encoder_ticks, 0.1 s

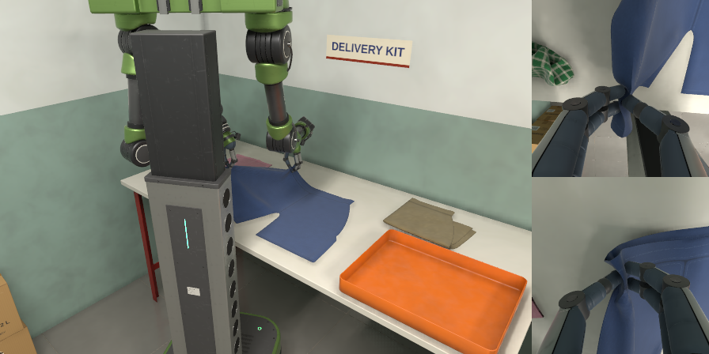R joints 5 14 72 38 -72 105, 578 -196 889, 0 0 -100, -46 -89 0, 1, tips 0 -6 146, 12 13 146, -12 13 147. L joints -33 -17 126 40 -101 106, 273 16 1012, 0 0 -100, -46 -89 0, 0, tips 0 10 144, 12 -3 146, -12 -4 147. Torso joints 790. Base. Camera -1191 -550 1704, 87 24 -43, 25 -97 -2
2100,2205,2866,2485,1230,3246,1,0,-6,146,12,13,146,-12,13,147,1676,1857,3476,2507,900,3254,0,0,10,144,12,-3,146,-12,-4,147,790,0,0,2048

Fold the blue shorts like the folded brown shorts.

2109,2198,2896,2482,1207,3254,0,0,22,128,12,-8,137,-12,-10,136,1609,1877,3502,2501,906,3333,0,0,-13,131,12,15,136,-12,15,136,790,0,0,2048
